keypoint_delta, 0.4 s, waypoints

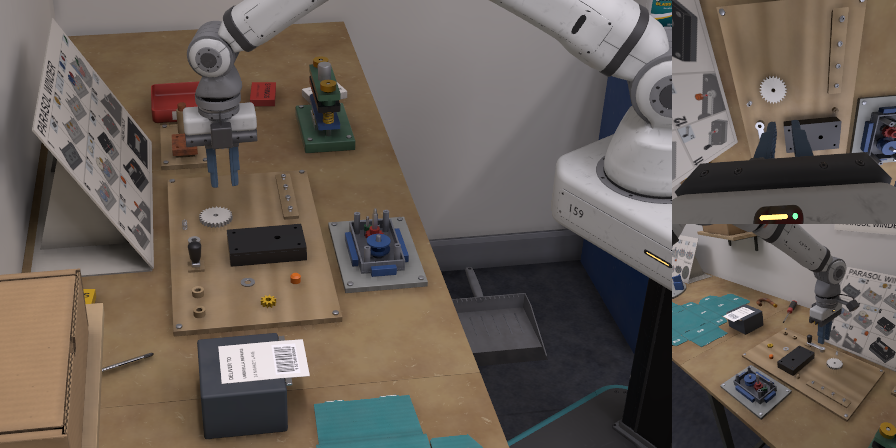R -176 917 1554, 2 100 0, 99 -2 15, 21. Base. Camera 1020, 0 54 84, 100 0 0

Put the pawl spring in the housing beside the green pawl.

R436537505510500477487501523 B500500500
